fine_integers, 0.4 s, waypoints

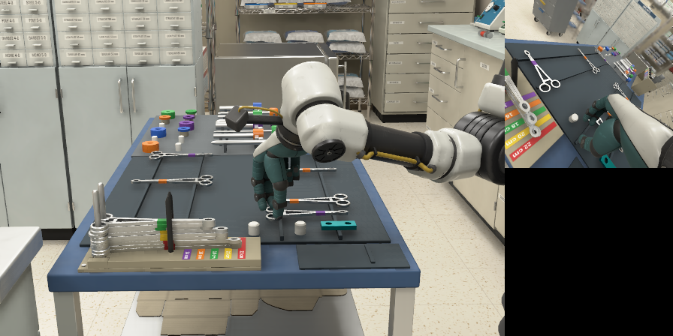R 413 -346 59, 0 0 -100, -8 -100 0, 24, tips 15 27 125, 23 66 125, 6 66 125, -10 40 66, -21 39 59. Base. Camera 848 494 426, -41 -86 -31, -90 43 -1
41294,-34573,5860,-31378,1336,78,2415,1468,2712,12453,2336,6630,12510,591,6624,12481,-982,4033,6579,-2148,3945,5927,0,0,0

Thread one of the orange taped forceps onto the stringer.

41263,-34555,5873,-31380,1335,77,2422,1484,2682,12407,2333,6625,12511,589,6635,12489,-986,4040,6551,-2123,3944,5897,-113,934,-1997
